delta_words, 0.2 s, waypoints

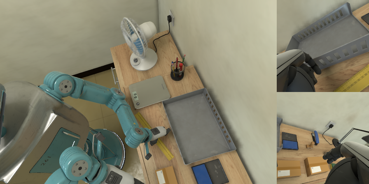R -127 658 -11, 0 100 0, 87 0 -49, 96, tips 15 -12 123, 21 106 124, 4 106 125. L -16 944 168, 4 99 -12, -81 -4 -58, 29, tips 16 -17 107, 16 -77 108, 6 -43 74. Camera 996, -12 90 42, 99 14 0

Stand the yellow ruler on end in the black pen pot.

R right 0 tipaway 0 L left 8 down 18 near 7 tipaway 4 ccw 2 tipleft 3 close 1t500501500i500500500m500500500
